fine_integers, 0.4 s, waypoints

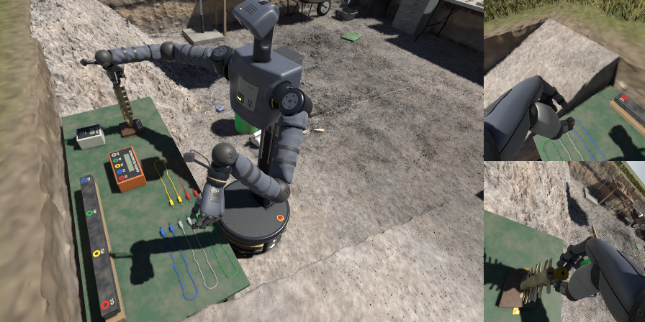R 456 -683 1057, 0 0 -100, -51 -86 0, 21, tips 16 28 124, 25 64 125, 7 65 125, -10 43 56, -22 42 51. L 608 330 1127, 44 -26 -86, -46 -89 3, 8, tips 15 -30 124, 16 -63 125, 6 -44 74, -10 -40 66, -21 -39 60. Base. Camera 783 726 1831, -46 -51 -72, -77 64 4
45557,-68252,105665,30274,-8338,30,2109,1599,2835,12438,2456,6423,12509,655,6464,12534,-1008,4256,5589,-2182,4158,5099,60803,33045,112742,28106,-6816,7588,823,1514,-3025,12389,1555,-6317,12529,648,-4379,7432,-998,-4049,6601,-2120,-3891,5952,0,0,0

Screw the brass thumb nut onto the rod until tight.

45490,-68172,105655,30314,-8258,7,2844,1599,2535,12438,2456,6723,12508,648,6804,12527,-1063,4212,5640,-2133,4110,5166,60693,33047,112838,28205,-6757,7679,810,1527,-3057,12394,1507,-6255,12547,613,-4308,7336,-1003,-4061,6519,-2092,-3885,5942,-4,0,-4
